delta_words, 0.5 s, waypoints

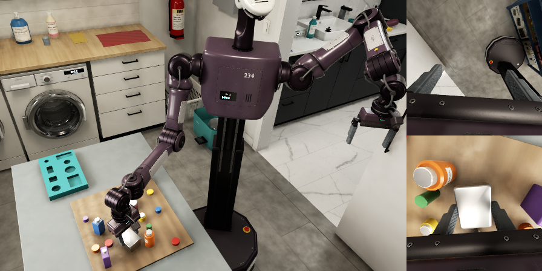R -224 1035 727, 9 100 2, -64 8 -77, 56. L 593 634 850, 0 100 0, -99 0 11, 110. Base. Camera 1085, 3 60 80, 100 -5 0

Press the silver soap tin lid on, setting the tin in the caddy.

R right 3 down 11 tipnear 1 tipleft 5 close 10 L right 0 B500500500
